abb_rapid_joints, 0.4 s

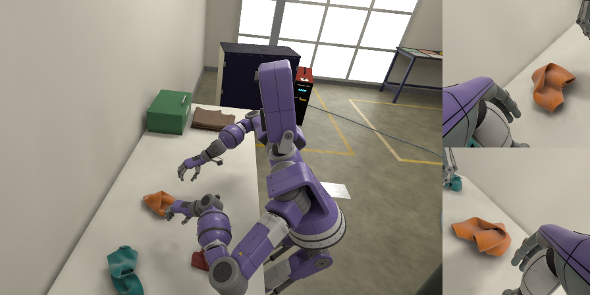R joints 65 75 -63 131 24 -42 57, 463 -206 88, 24 9 -97, 91 33 26, 37, tips 15 21 124, 21 73 125, 4 73 125, -12 73 121. L joints 80 48 -79 132 14 -69 68, 464 59 88, 24 -9 -97, -91 33 -26, 41, tips 15 -19 124, 21 -74 125, 4 -75 125, -12 -75 122. Torso joints 418. Base. Camera 318 872 991, -1 -84 -54, -99 -5 9
T_ROB_R: MoveAbsJ [65.4,75.4,-62.6,131.4,23.8,-42.3,56.8], vmax, fine, tool0;
T_ROB_R: g_MoveTo 37.1;
T_ROB_R: Set_thumb [15.3,20.7,124.3];
T_ROB_R: Set_index [21.2,72.8,125.1];
T_ROB_R: Set_middle [3.8,72.8,125.1];
T_ROB_R: Set_ring [-12.4,73.0,121.5];
T_ROB_L: MoveAbsJ [80.2,48.1,-78.9,132.0,13.6,-69.3,68.4], vmax, fine, tool0;
T_ROB_L: g_MoveTo 40.6;
T_ROB_L: Set_thumb [14.9,-18.9,124.3];
T_ROB_L: Set_index [20.8,-74.1,125.2];
T_ROB_L: Set_middle [3.8,-74.9,125.4];
T_ROB_L: Set_ring [-12.2,-74.7,121.8];
Set_torso [418.2];
Set_base [0.0,0.0,0.0];

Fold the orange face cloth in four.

T_ROB_R: MoveAbsJ [65.4,75.4,-62.7,131.3,23.9,-42.3,56.7], vmax, fine, tool0;
T_ROB_R: g_MoveTo 37.2;
T_ROB_R: Set_thumb [15.1,20.5,124.5];
T_ROB_R: Set_index [21.4,73.4,125.2];
T_ROB_R: Set_middle [4.6,73.2,124.4];
T_ROB_L: MoveAbsJ [81.0,39.2,-78.0,126.9,14.4,-77.7,70.6], vmax, fine, tool0;
T_ROB_L: g_MoveTo 41.4;
T_ROB_L: Set_thumb [14.9,-18.6,124.1];
T_ROB_L: Set_index [20.8,-74.9,125.2];
T_ROB_L: Set_middle [3.8,-74.8,125.5];
T_ROB_L: Set_ring [-12.2,-75.5,121.8];
Set_base [-0.1,-0.1,0.0];
